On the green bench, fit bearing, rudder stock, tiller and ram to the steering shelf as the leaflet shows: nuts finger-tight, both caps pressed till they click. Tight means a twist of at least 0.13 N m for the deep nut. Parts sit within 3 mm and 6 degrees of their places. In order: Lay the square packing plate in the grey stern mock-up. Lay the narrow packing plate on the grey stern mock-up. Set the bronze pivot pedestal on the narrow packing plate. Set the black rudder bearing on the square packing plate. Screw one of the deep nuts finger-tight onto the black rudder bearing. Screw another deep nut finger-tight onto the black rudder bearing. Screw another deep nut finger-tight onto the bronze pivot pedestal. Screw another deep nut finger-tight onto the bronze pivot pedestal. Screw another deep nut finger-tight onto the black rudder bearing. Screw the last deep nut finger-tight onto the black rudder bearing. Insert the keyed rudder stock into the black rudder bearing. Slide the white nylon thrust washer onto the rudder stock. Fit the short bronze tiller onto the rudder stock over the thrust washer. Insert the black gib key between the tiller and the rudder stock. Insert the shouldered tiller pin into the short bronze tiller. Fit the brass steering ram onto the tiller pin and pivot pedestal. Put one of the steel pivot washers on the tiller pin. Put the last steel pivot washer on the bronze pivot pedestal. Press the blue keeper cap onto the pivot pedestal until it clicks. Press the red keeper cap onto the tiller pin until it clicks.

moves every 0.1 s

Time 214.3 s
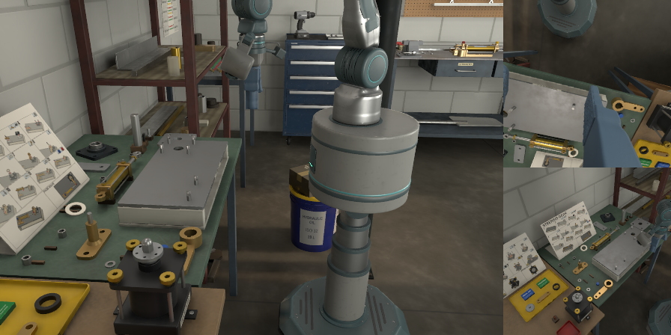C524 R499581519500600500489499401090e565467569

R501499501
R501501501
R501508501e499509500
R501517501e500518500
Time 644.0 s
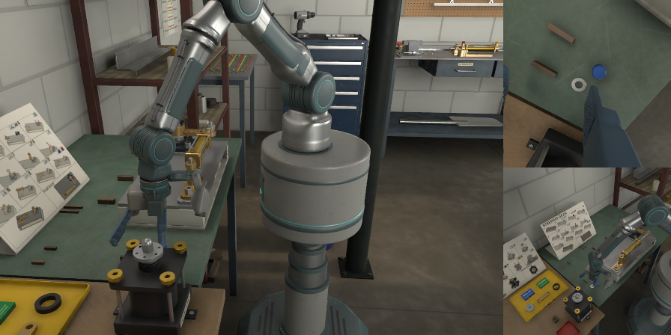C524 R444649459496600499598504519090e490512506

hold
hold
hold
hold
R502505499499503500500
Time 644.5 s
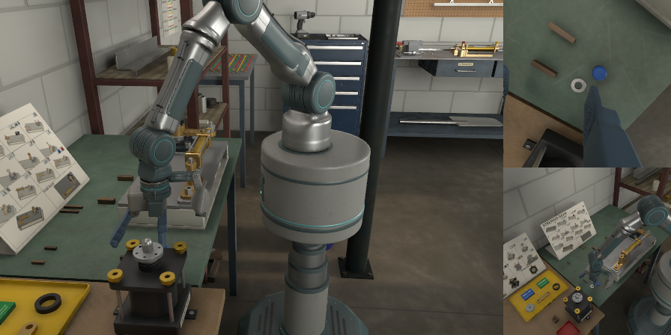C524 R444649459495600499598505519090e490513505

R502511498499507500500
R502513499500508501500
R502511499500507501500
R502509500
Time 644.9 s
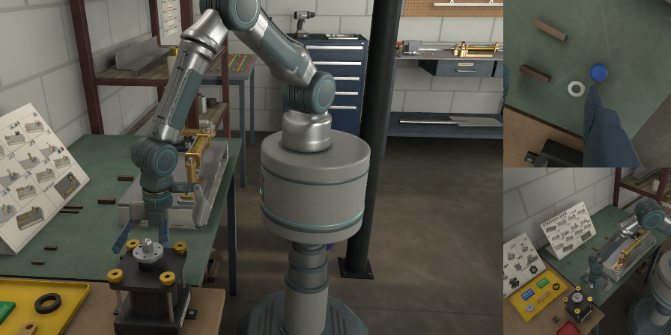C524 R445655458495600499600505508090e489516503

R501507500
R501505500500501500500
R501503500
R501501501
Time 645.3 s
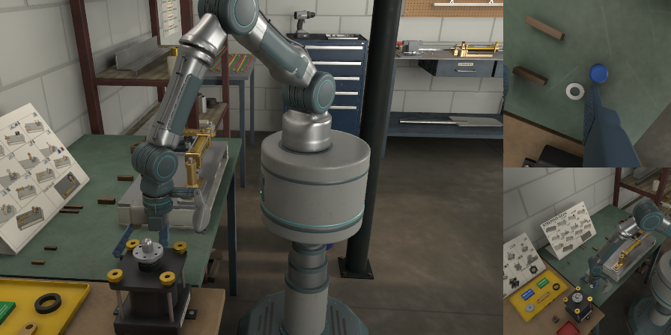C524 R445657458495600500600505508090e488518502

hold
hold
R500500501500496500500
R499500502500492500500
R496500501500492500500
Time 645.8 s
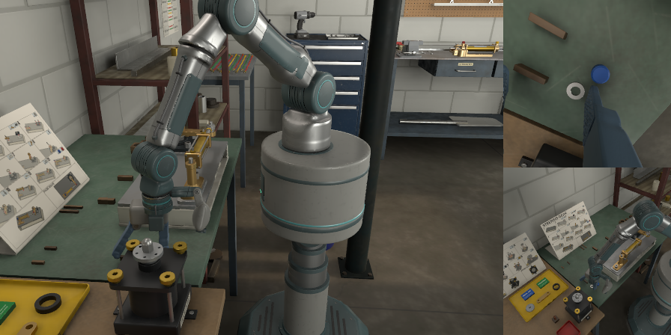C524 R444657458495600499599505512090e488518502

R492499500500495500500
R488499499500506501500
R487499498500517501500
R489499498500518501500
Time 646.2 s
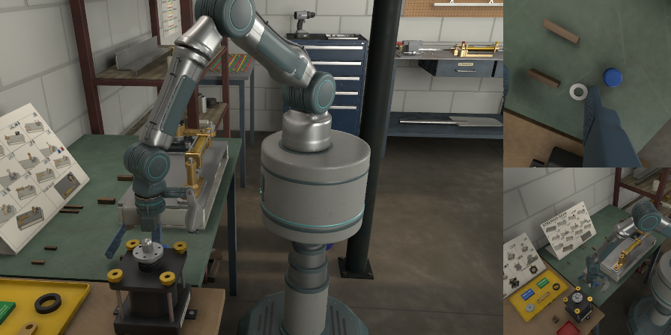C524 R440657457495600500600505505090e486520502

R491499499500514501500
R492499500499508501500
R493500501
R495500501500500500500
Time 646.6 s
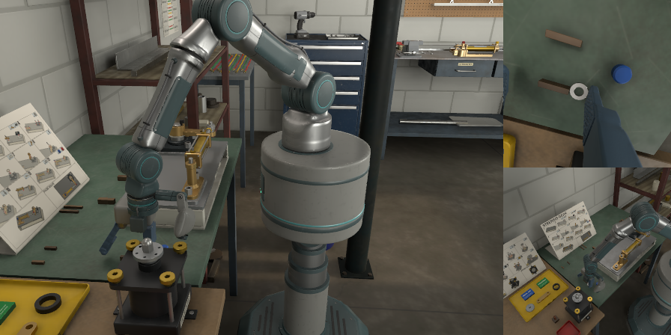C524 R436657457495600500600505492090e484521502

hold
R496499501
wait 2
R497498501
R498497501
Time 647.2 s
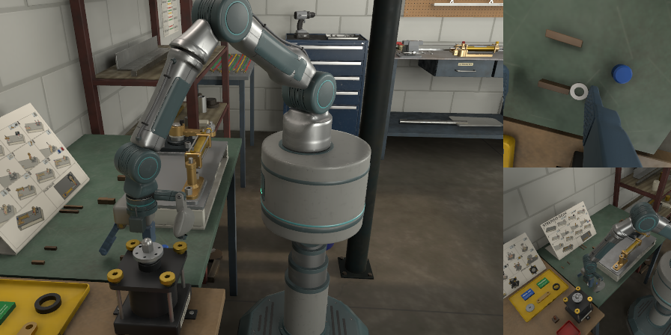C524 R436657457496600500600504492090e484522502

R498496501
R498495501
R498494501
R497494501
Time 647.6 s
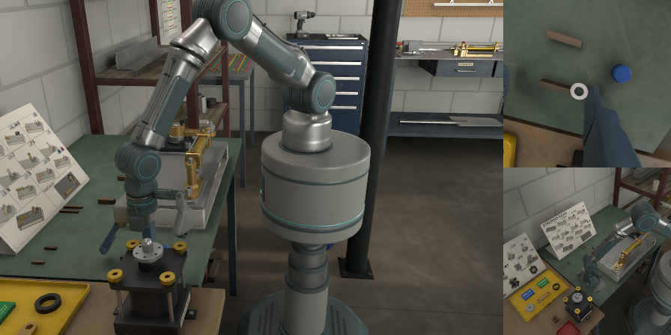C524 R436656457496600500600504492090e484521502

R497494501
R496494501
R495494501
R495494501
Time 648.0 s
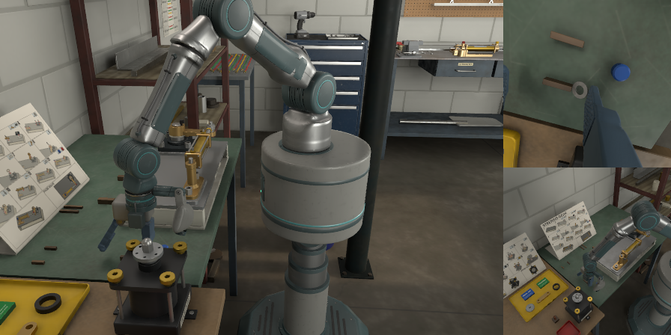C524 R436654456496600500600504492090e484520503

R495495502
R494496502
R494497502
R494498502
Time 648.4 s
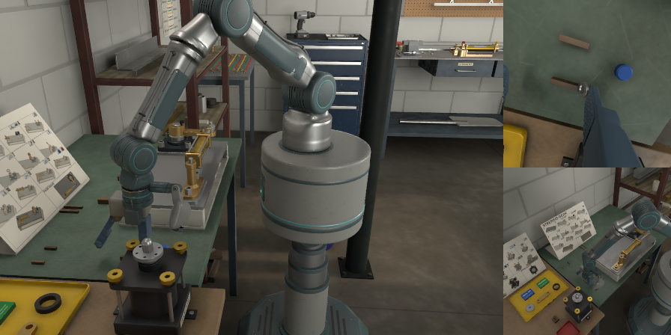C524 R434652457496600500600504492090e484519504

R494499502500500501500
R494500502
R495501502
R496500502
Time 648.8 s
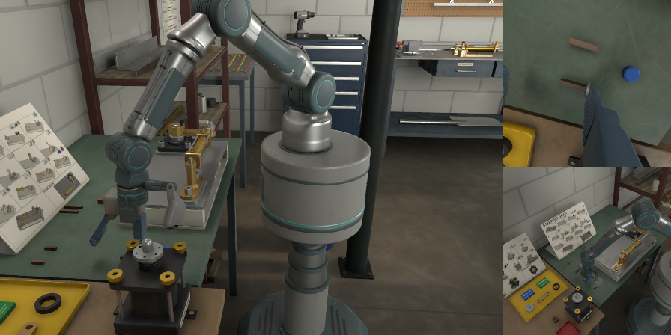C524 R431651457495600500600505491090e483520504

R499495501
R500489501500498500500
R502489501500490499500
R502493503500480497460
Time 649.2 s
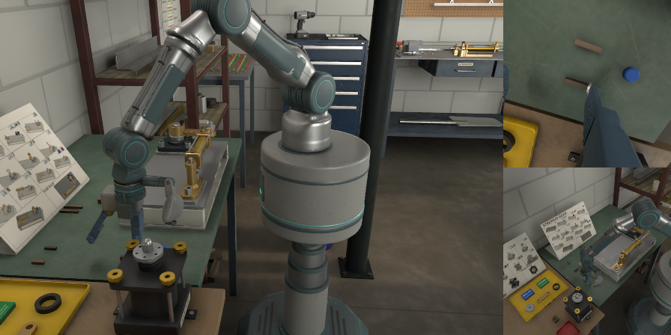C524 R430649457495600500600505495090e484518505

R502497503500469496460
R502498504501462495460
R502497505502460495500
R502497505502459495460
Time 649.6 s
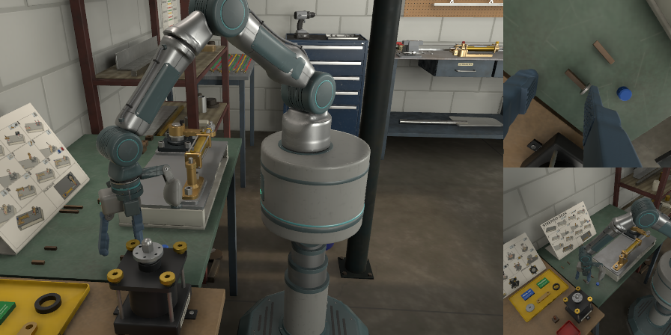C524 R431648458502600501587497549050e482520506

R501496504503459495483
R501497505504459496500
R501497505505460497500
R501497505505462498500
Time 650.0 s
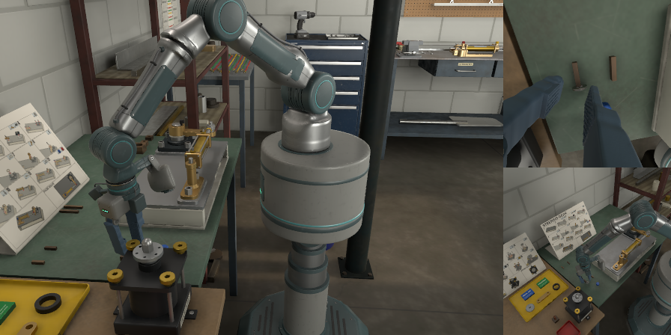C524 R431647460505599510542489590033e481522504

R500497504504469499500
R500497504503478500500
R501498502501489500500
hold
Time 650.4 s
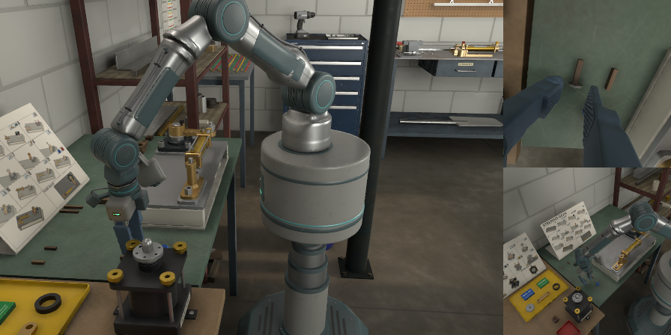C524 R431646461502599515508485598033e483522503

R501499501500500500500
hold
R501499501
R502505502500497501500
R503512503500494501500
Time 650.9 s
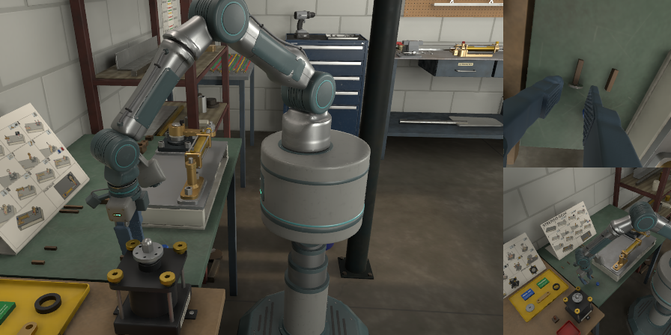C524 R431647461502599515508484598033e482522503

R502514503
R501512502
R501511501
R501510500
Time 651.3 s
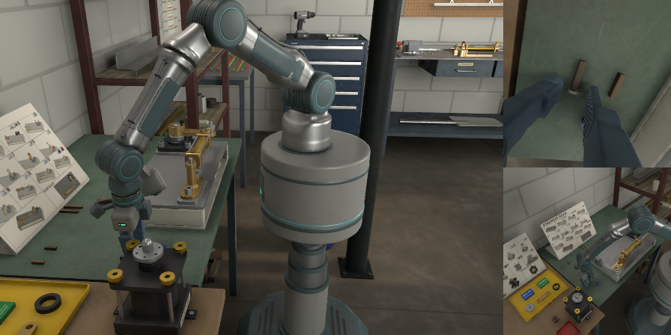C524 R431653462501599516503484599033e481525501

R501506500
R501501499
hold
hold
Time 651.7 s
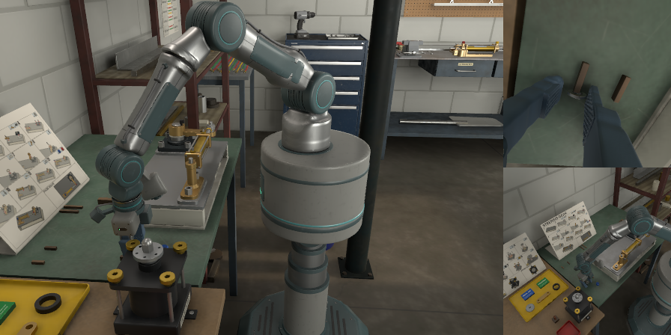C524 R431656461500599516503484599033e481527500

R501499501500500500467
hold
hold
hold
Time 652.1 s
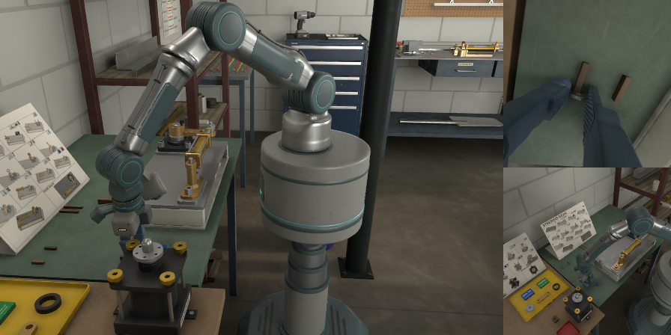C524 R431656461501599516503484599023e481527500

hold
hold
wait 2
R500497499500503500500
R500496498500505501500
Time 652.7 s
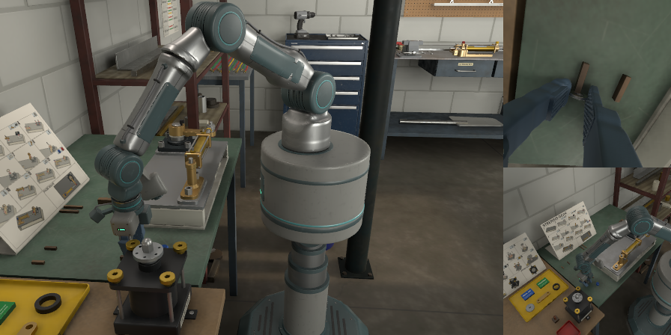C524 R431656461501599516506484599023e481527500

R500494499500504501500
R499493501
R497495502
R493498502
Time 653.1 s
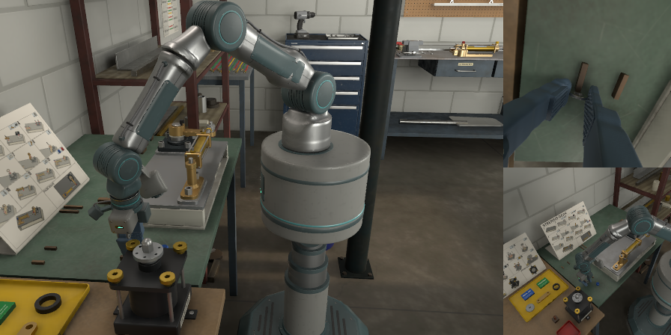C524 R431654461501599516508484598023e481527501

R491500501
R490502501
R492503502
R493503502
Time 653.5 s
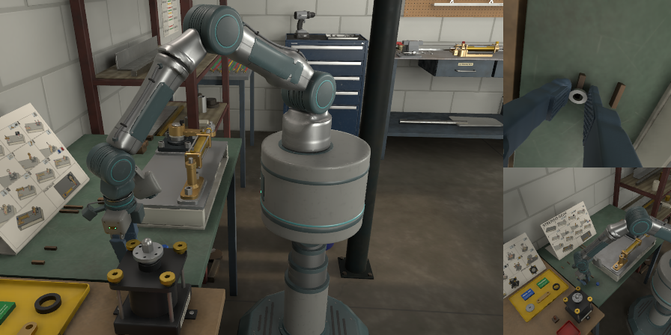C524 R427655461501599516508484598023e479529501

R496504502
R498506502
hold
hold
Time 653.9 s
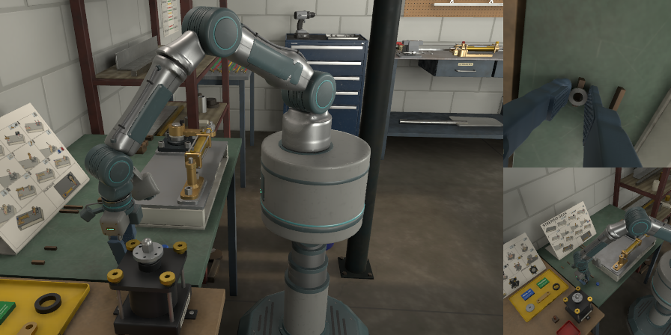C524 R426655461501599515508485598023e478530501

R501494502501501500500
R502485503501504500500
R505481507500519501500
R510482512499534501500
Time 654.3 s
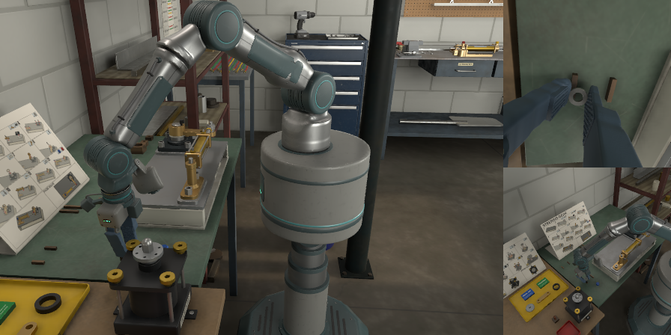C524 R427650463503599515528485595023e479526502

R511484514499542500500
R512485514500545500500
R512486514501546500500
R511485513500546501500
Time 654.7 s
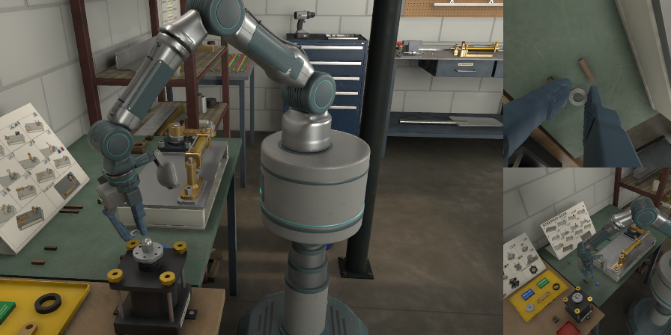C524 R431645468510599511577485563023e480519508

R511485513500546501500
R511485514500546501500
R510485514500546500500
R511485514501545500500
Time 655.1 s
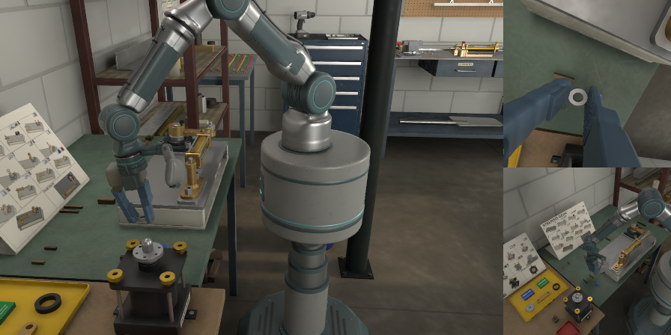C524 R436638474514599500599486490023e483511516

R510486514501545500500
R510486513501545501500
R510485514501546501500
R510485514501546500500
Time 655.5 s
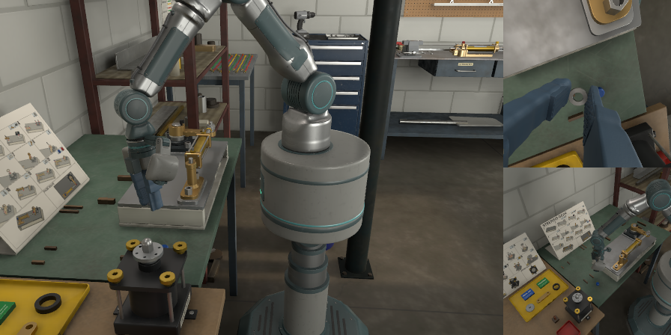C524 R440633480511599493569487428023e488503523

R510485514501545500500
R510486514501545500500
R510486514502546500500
R509486515502546500500
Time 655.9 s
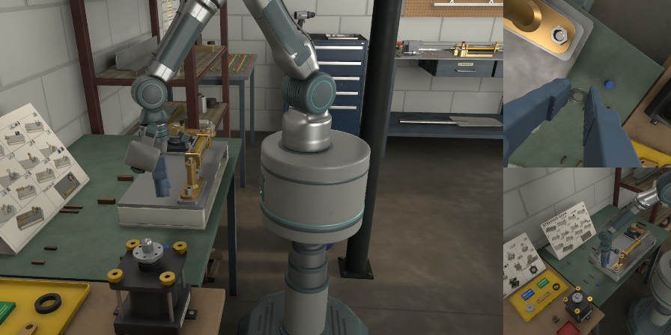C524 R444627486505599489507488401023e495495530

R509485515501545500500
R510485515501545500500
R510486515501546499500
R509486515501546499500
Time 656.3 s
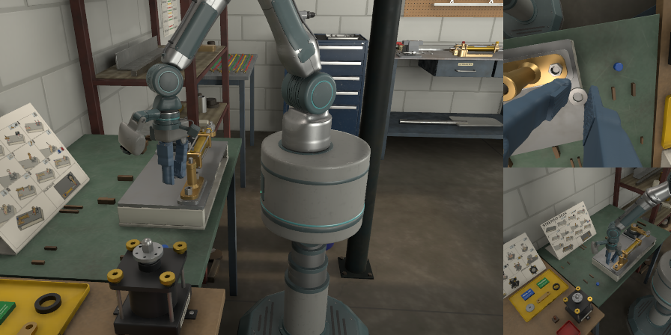C524 R447621492498599488441489420023e503489536

R509486515501546500500
R510486515501546500500
R510486515501545499500
R509486515501544499500
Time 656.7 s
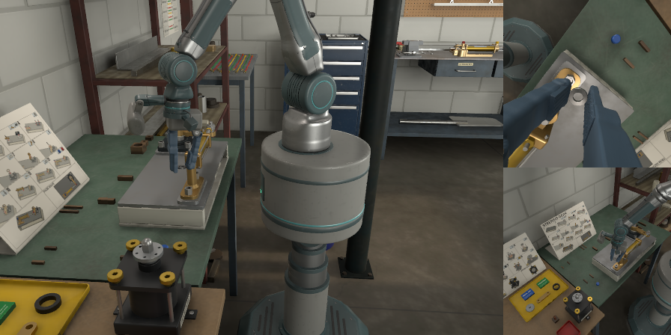C524 R451615499492599492404491475023e511485541

R508488513501536500500
R506491509500526500500
R504495505500514500500
hold
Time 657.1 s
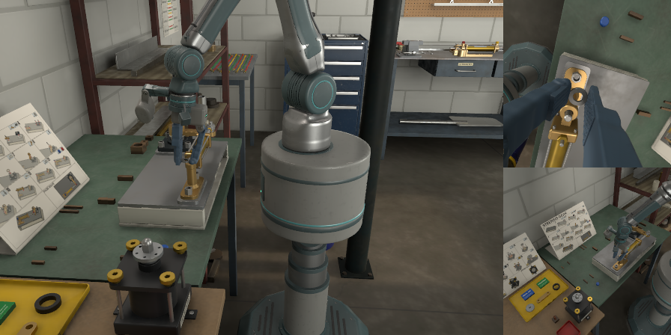C524 R453613502490599495401490508023e516483544

hold
R501499501500500500500
R501499503
R503499513
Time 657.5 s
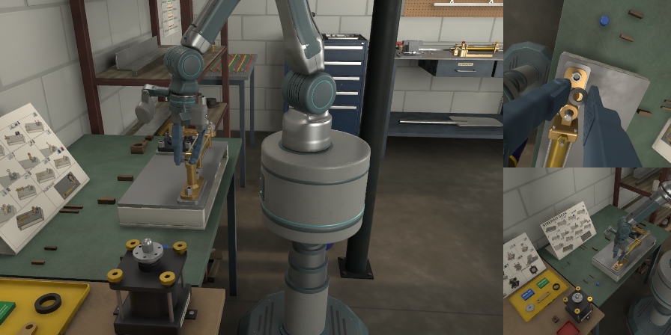C524 R453613502490599495401491508023e516483544

R505500523500500499500
R506501526
R505502523
R503502513
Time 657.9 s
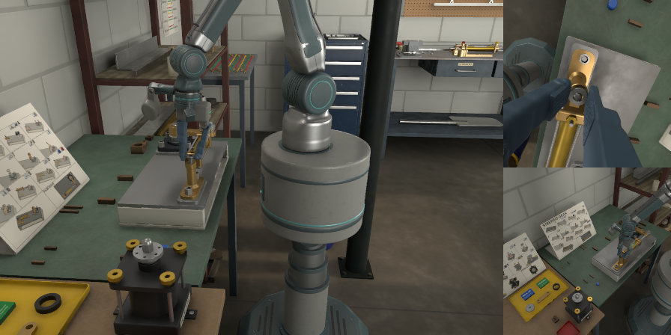C524 R455614512491599495401492508023e518481548

R502500504
hold
hold
hold
R500499502
